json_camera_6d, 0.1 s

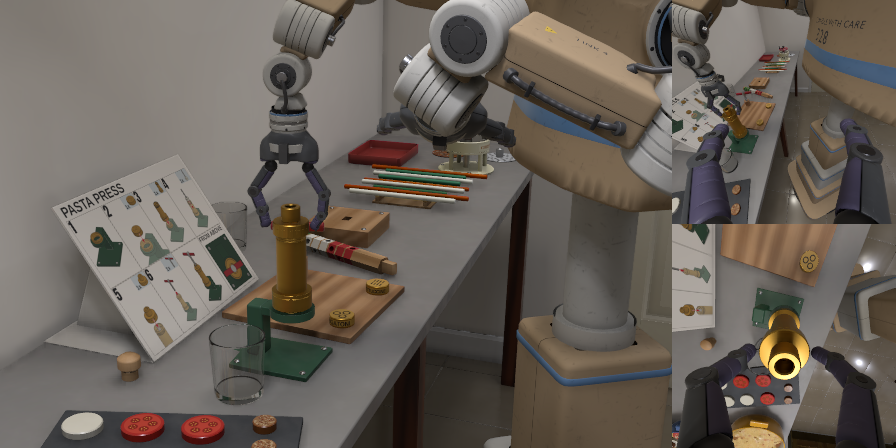R -73 -7 1411, 0 95 31, 98 6 -18, 64, tips 0 -41 146, 0 40 147. L 130 -108 1045, 14 7 99, 98 11 -15, 126, tips 0 75 146, 0 -74 147. Base. Camera 1583, 0 -95 -31
{"right": {"position": [-0.073, -0.007, 1.411], "rotation": [0.186, -0.307, 0.933, 0.982, 0.057, -0.177], "gripper": 0.064, "thumb": [0.000, -0.041, 0.146], "index": [0.000, 0.040, 0.147]}, "left": {"position": [0.130, -0.108, 1.045], "rotation": [0.118, -0.991, 0.057, 0.983, 0.109, -0.148], "gripper": 0.126, "thumb": [0.000, 0.075, 0.146], "index": [0.000, -0.074, 0.147]}, "base": [0.000, 0.000, 0.000]}

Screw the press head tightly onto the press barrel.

{"right": {"position": [-0.073, -0.006, 1.411], "rotation": [-0.283, -0.301, 0.910, 0.959, -0.090, 0.269], "gripper": 0.065, "thumb": [0.000, -0.041, 0.146], "index": [0.000, 0.040, 0.147]}, "left": {"position": [0.130, -0.107, 1.045], "rotation": [0.119, -0.991, 0.058, 0.983, 0.109, -0.148], "gripper": 0.126, "thumb": [0.000, 0.075, 0.146], "index": [0.000, -0.074, 0.147]}, "base": [0.000, 0.000, 0.001]}
